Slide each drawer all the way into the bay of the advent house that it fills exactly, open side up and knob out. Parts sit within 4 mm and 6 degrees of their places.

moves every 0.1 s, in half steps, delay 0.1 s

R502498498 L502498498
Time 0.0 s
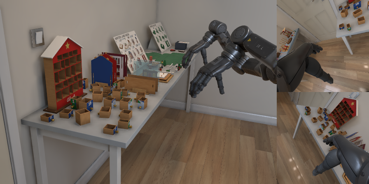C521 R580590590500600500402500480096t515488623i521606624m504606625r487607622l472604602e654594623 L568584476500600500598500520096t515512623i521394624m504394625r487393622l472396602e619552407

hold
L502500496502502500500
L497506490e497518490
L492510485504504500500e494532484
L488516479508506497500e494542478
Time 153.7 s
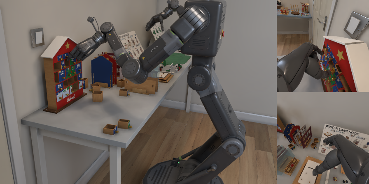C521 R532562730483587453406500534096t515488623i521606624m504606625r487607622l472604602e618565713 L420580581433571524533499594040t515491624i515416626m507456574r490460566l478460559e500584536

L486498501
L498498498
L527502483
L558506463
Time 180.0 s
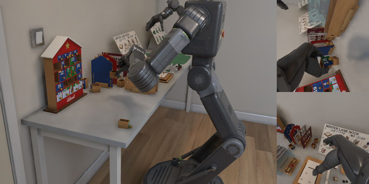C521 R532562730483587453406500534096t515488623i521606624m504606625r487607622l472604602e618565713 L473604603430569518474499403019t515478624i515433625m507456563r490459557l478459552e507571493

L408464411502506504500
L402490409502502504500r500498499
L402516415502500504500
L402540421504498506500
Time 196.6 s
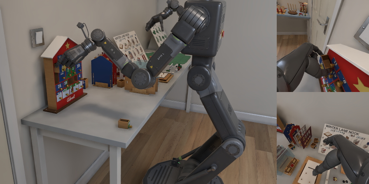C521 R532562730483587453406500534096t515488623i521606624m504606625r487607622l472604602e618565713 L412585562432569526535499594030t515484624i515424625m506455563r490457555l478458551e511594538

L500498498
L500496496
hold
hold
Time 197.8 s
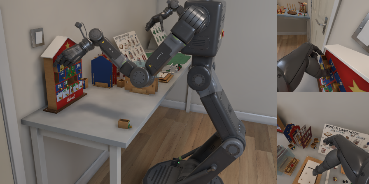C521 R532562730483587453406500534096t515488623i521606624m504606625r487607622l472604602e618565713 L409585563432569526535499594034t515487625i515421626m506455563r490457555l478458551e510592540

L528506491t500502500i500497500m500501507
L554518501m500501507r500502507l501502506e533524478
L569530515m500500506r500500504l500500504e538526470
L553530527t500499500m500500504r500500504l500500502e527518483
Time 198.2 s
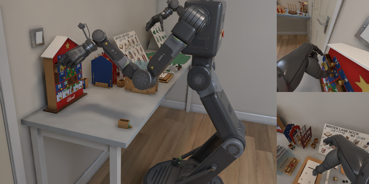C521 R532562730483587453406500534096t515488623i521606624m504606625r487607622l472604602e618565713 L414587562432569526535499594038t515490625i515417626m506456570r490459560l478460554e513595537

L519518531m500500503l500500502e508504506
L485508527r500500502e489492519
L465502520r500500502e477486521
L465500510l501500501e475484511
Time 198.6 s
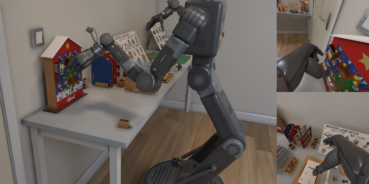C521 R532562730483587453406500534096t515488623i521606624m504606625r487607622l472604602e618565713 L419591568432568526535499594037t515489625i515417626m506457574r490459564l478460558e515596538

L476498505r500501501e478486501
L488498501e486490497
L500496500l500501501
L530492499498508500500
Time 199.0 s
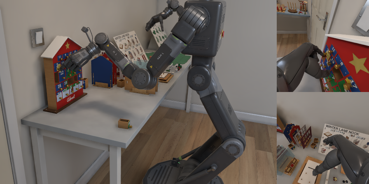C521 R532562730483587453406500534096t515488623i521606624m504606625r487607622l472604602e618565713 L415591570432569526535499594037t515489625i515417626m506457574r490460566l479460559e512594538

L560486507492520498500
L582472538488532497500
L586460574484540497500e512508495
L581460604482544499500e497498514
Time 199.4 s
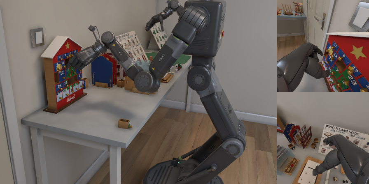C521 R532562730483587453406500534096t515488623i521606624m504606625r487607622l472604602e618565713 L427587576437571532549504587037t515489625i515417626m506457574r490460566l479461560e517597534

L566468619480546501500e485490525
L550482631480550501500e477484529
L536498634480552503500e471480529
L517518637480554505500e461472518
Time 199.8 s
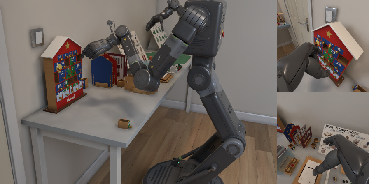C521 R532562730483587453406500534096t515488623i521606624m504606625r487607622l472604602e618565713 L441582601449576540575516565037t515489625i515417626m506457574r490460566l479461560e512594540

L500538632482554507500e463472516
L478560621482554509500e473476515
L463578610483554511500e481482519
L449594594485550513500e481482517
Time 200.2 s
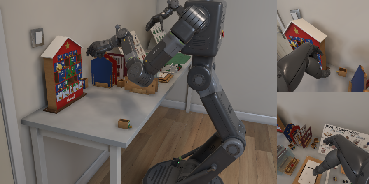C521 R532562730483587453406500534096t515488623i521606624m504606625r487607622l472604602e618565713 L441590625460580545590526535037t515489625i515417626m506457574r490460566l479461560e507590543

L440604577489548513500e479480519
L435612559491546514500e481478523
L438614545491542514500e484478535
L455600526493534512500e490484536
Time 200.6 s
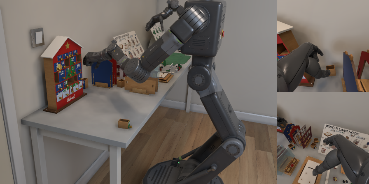C521 R532562730483587453406500534096t515488623i521606624m504606625r487607622l472604602e618565713 L429613644470581550593537496037t515489625i515417626m506457574r490460566l479461560e502585549

L471578511496524508500
L488542499500514504500
L496514496
hold
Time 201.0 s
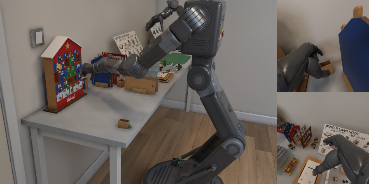C521 R532562730483587453406500534096t515488623i521606624m504606625r487607622l472604602e618565713 L424627647474581552589541481037t515489625i515417626m506457574r490460566l479461560e502583553

hold
hold
L500502498t500495500i500505500
L502504496t500489500i500511500
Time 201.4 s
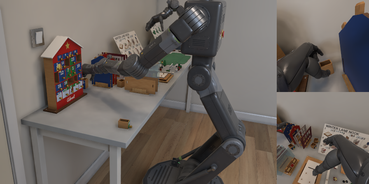C521 R532562730483587453406500534096t515488623i521606624m504606625r487607622l472604602e618565713 L424627646474581552589541481036t515488625i515418626m506457574r490460566l479461560e502584553

L502504496t500489500i500512500
L502500496500500502500t500490500i500513500
L500500498t500490500i501514500
L500500498t500490500i500507500
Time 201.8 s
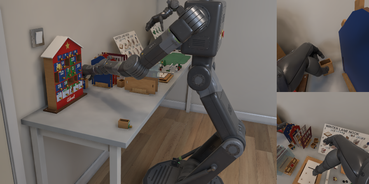C521 R532562730483587453406500534096t515488623i521606624m504606625r487607622l472604602e618565713 L424628646473581552589542481014t515475625i515435626m506457574r490460566l479461560e503584553

L500502498i500505500
Lt500494498i501509497m500500499l500500499
L500502498t500499500i501503500m499500500l501500500
L500502498t500497499i501504499
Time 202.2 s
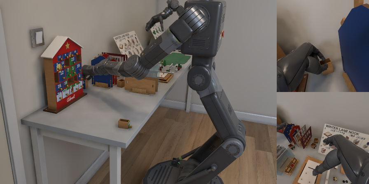C521 R532562730483587453406500534096t515488623i521606624m504606625r487607622l472604602e618565713 L424629646473581552589542481001t515466624i516444625m506457574r490460566l479461559e503584553

Lt501489497i502510497m500500498r500500498l500499498
L502502498t500499500i499500500m501500500r499500500l500499500
Li499495501r500500501l500500501
L500502498m500500502
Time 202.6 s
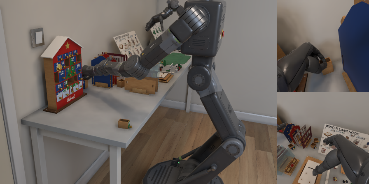C521 R532562730483587453406500534096t515488623i521606624m504606625r487607622l472604602e618565713 L424630646473581552589542481000t515464624i516444625m507457573r490460566l479461559e503585554

L500502498
hold
L502502498
L502502498
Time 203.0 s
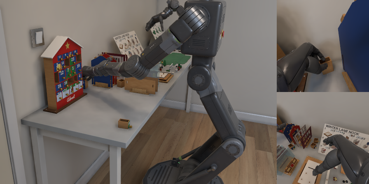C521 R532562730483587453406500534096t515488623i521606624m504606625r487607622l472604602e618565713 L424630646473581552589542481002t515465624i516442625m506457575r490460566l479461560e504585554

L502504498
L500504498
L500506498
L500506498
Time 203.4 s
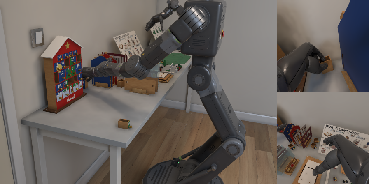C521 R532562730483587453406500534096t515488623i521606624m504606625r487607622l472604602e618565713 L424632646473581552589542481002t515466624i516442625m506457575r490460566l479461560e504585555

L500508496
L500508496
hold
hold
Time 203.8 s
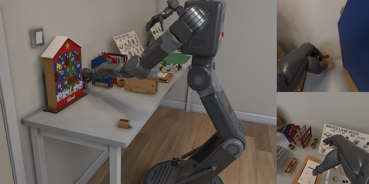C521 R532562730483587453406500534096t515488623i521606624m504606625r487607622l472604602e618565713 L424634646473581552589542481002t515466624i516442625m506457575r490460566l479461560e505585556

hold
hold
hold
L502496498
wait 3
Lt500496500i500503500
L500496498498500500500
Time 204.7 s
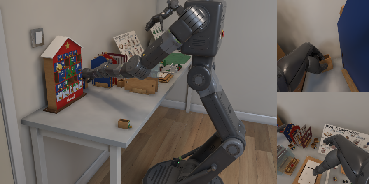C521 R532562730483587453406500534096t515488623i521606624m504606625r487607622l472604602e618565713 L424633646473581552589542481001t515465624i516442625m506457575r490460566l479461560e505585556

Lt500496500i500503500
L500496498502500500500t500496500i501504500
Lt500496500
Lt500498499i500502499
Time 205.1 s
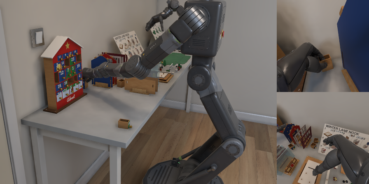C521 R532562730483587453406500534096t515488623i521606624m504606625r487607622l472604602e618565713 L424633646473581552589542481000t515461624i516445626m506457575r490460566l479461560e505585556

Lt501494497i501506497m500500498r500500498l500500498
L502492498t501488495i502511495m500500497r500500497
L510464496500492500500t501487495i502512495m500500497l501500497
L526434491500484500500m500500497r500500497e502510466
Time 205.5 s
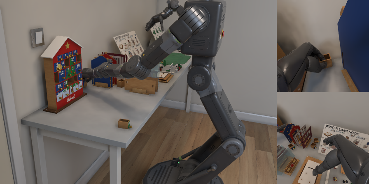C521 R532562730483587453406500534096t515488623i521606624m504606625r487607622l472604602e618565713 L424632646473581552589542481000t515460623i517447624m506456572r490460564l479461558e505586554

L553422473500476500500m500500497r500500497l501499497e517526449
L576428454500468500500m500500497r500500497e537540448
L586444424500462500500m500500497r500500497l500500498e551550442
L583460396500460500500m500500497r500500497l500500498e559548435
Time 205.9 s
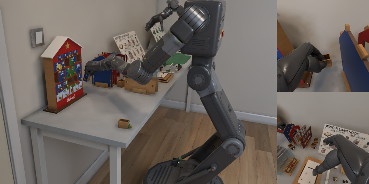C521 R532562730483586453406500534096t515488623i521606624m504606625r487607622l472604602e618565713 L435618640464581546591542498000t515460623i517447624m506456569r491460561l479460555e511593543

L570484371500462500500e562542423
L553500360500464500500t502488496i502511496m500500497r500499498l500499498e562532417
L537518354500464500500e558524415
L523530351500466500500e554514413
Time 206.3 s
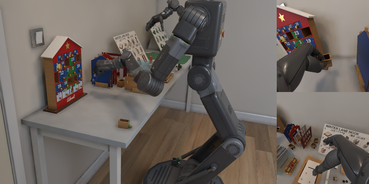C521 R532562730483586453406500534096t515488623i521606624m504606625r487607622l472604602e618565713 L448615614453581536588542522000t515459623i517447625m506456565r491459558l479460552e523600527

L511546354500468500500m500499498r499499499l500499499e550506416
L501558364498470500500e548500426
L497568392498474500500e540500450
L495568432500480500500r500499499e529504481
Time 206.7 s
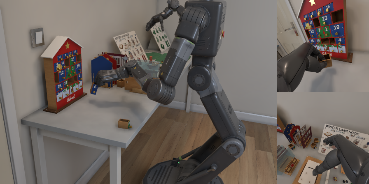C521 R532562730483587453406500534096t515488623i521606624m504606625r487607622l472604602e618565713 L450625585447581524582542540000t515459624i517447625m506455563r490459557l478459551e533600512

L496552468500488500500e516506501
L498526490
hold
hold
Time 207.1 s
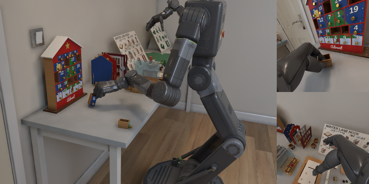C521 R532562730483586453406500534096t515488623i521606624m504606625r487607622l472604602e618565713 L450633579445581521578542546000t515459624i517447625m506455563r490458556l478459551e535601512

hold
hold
L498500498
L496500500
hold
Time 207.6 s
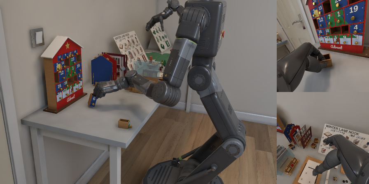C521 R532562730483587453406500534096t515488623i521606624m504606625r487607622l472604602e618565713 L450633579445581521578542546000t515459624i517447625m506455563r490458556l478459551e535601512

L498500500
hold
hold
Lt502492497i501508497
L500500498498500500500t500498499i500502499
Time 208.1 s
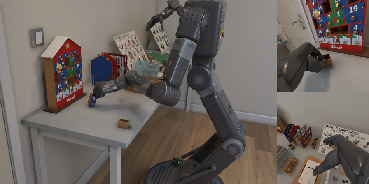C521 R532562730483587453406500534096t515488623i521606624m504606625r487607622l472604602e618565713 L449634579445581521578542546000t515460624i517446625m506455563r490458556l478459551e535601512

Lt500501500i500499500
L498500498500500500500t500501500i500498500
L498498498502500500500t500501500i500498500
L498492498t500501500
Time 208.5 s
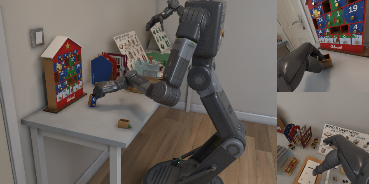C521 R532562730483587453406500534096t515488623i521606624m504606625r487607622l472604602e618565713 L449634579445581520578542546000t515462624i516444625m506455563r490458556l478459551e535601512

L500470498504500498500t500501500
L498448494510500492500
L491450478529504475500e484478459
L488466467544506462500t500501500m500500502r500501501l500501501e483468441
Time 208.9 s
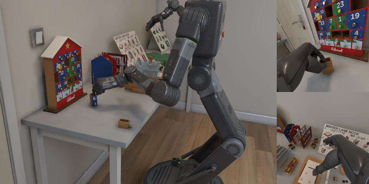C521 R532562730483586453406500534096t515488623i521606624m504606625r487607622l472604602e618565713 L449626578451583528581532549000t515463624i516444625m506455563r490458556l478459551e533599508

L489482473533504472500t500502500i499498500m500499504r500503503l501502503e488474455
L496492490515502487500m500501506r500501506l500502505
Lm500501503r500501505
Lt500501501i500499501m500502505l500500502
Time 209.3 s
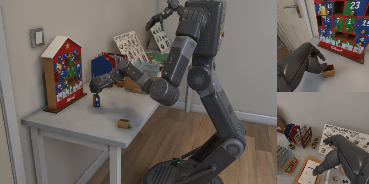C521 R532562730483587453406500534096t515488623i521606624m504606625r487607622l472604602e618565713 L448624575463583542586513550001t515464624i516442625m506456568r490460562l478461556e532596502

Lm500501505r500500502l501500502
L496506494506500496500t500507500i499493500m500500505r500500502
L495516486519502485500t500512500i499488500r500500502
L495518484521502483500t500516500i499484500r500500502l500500502
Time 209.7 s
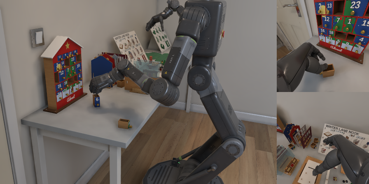C521 R532562730483586453406500534096t515488623i521606624m504606625r487607622l472604602e618565713 L448625575467582546586507550010t515471624i515435625m507456574r490460564l479461558e532595501

L496510492512502491500r500500502
hold
hold
hold
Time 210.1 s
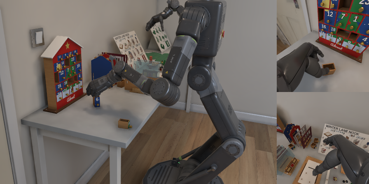C521 R532562730483587453406500534096t515488623i521606624m504606625r487607622l472604602e618565713 L448626574470581551587500550027t514482625i515424626m507456574r490460566l479461559e532594499

hold
hold
L500500498
L500502498
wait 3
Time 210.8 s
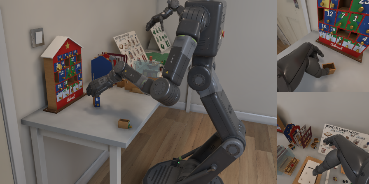C521 R532562730483587453406500534096t515488623i521606624m504606625r487607622l472604602e618565713 L448627574470581551587501550027t514482625i515424626m507456574r490460566l479461559e532594499

L510498500500516498500
L518496503500530498500
L516496501500524498500
hold
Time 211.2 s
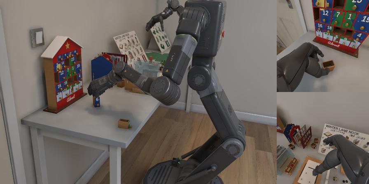C521 R532562730483587453406500534096t515488623i521606624m504606625r487607622l472604602e618565713 L451626575478581554593500538028t514482625i515424626m507456574r490460566l479461559e532591494

L500500500502502500500
hold
hold
L498498498
hold
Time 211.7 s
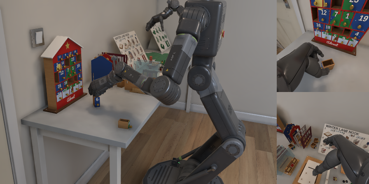C521 R532562730483587453406500534096t515488623i521606624m504606625r487607622l472604602e618565713 L451626575479581555593500537028t514482625i515424626m507456574r490460566l479461559e532591494

hold
L498498498
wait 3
L498516500t500494500i500506500
L498532500
L500544500498500500500t500494500i500506500e506508508
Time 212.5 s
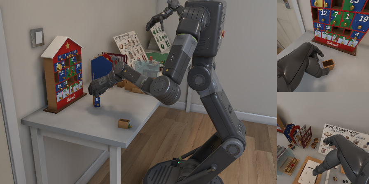C521 R532562730483587453406500534096t515488623i521606624m504606625r487607622l472604602e618565713 L451628575479581555593500537023t515480625i515427626m507456574r490460566l479461559e532591494

L500540500t500495500i500507500
L500532498t500495500i500507500
L500522498t500495500i500507500
Lt500498499i500503499
